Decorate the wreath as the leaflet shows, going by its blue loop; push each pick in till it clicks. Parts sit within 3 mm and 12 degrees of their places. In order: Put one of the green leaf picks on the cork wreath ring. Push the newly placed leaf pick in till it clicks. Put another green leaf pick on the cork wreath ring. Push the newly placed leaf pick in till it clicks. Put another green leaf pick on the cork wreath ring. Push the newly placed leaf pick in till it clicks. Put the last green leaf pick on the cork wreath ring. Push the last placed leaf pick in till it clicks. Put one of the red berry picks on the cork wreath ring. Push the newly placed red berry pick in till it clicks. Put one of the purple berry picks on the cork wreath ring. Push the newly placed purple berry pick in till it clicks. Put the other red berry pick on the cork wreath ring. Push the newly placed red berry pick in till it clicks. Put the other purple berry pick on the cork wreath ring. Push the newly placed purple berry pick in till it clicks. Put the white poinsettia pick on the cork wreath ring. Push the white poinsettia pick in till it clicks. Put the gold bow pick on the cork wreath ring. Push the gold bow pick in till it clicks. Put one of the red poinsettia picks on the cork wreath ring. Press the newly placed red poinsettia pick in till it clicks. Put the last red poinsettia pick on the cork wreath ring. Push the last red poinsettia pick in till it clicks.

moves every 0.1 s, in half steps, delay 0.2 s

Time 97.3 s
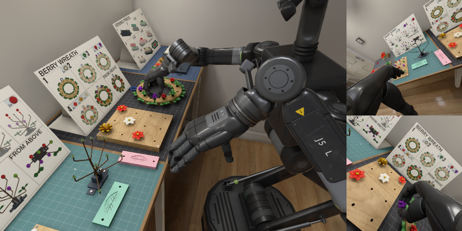C537 R481628462500600500401500516016t515530625i524560626m506561625r490541558l478541552e538611523 L518588331500600500600500504096t515512623i521394624m504394625r487393622l472396602e585584283

R476498612501522502500e545486550
R477498610501522502500e543484545
R476500608500522500500t501511497m500496499r500501499e538486538
R475500606500522500500i499494498
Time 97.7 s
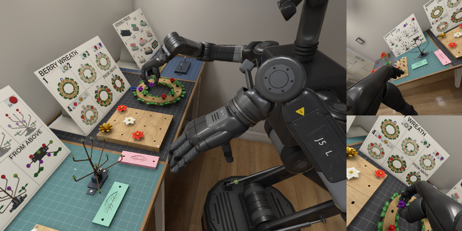C537 R476628486500600500405500533016t515530625i524560626m506561625r490542557l478542551e547608534 L518588331500600500600500504096t515512623i521394624m504394625r487393622l472396602e585584283

R476498608501522502500t501512496i499493498
R478500607501522502500t501512497
R478508603500520500500t501510497i499494498
R482518586500518500500t502509498
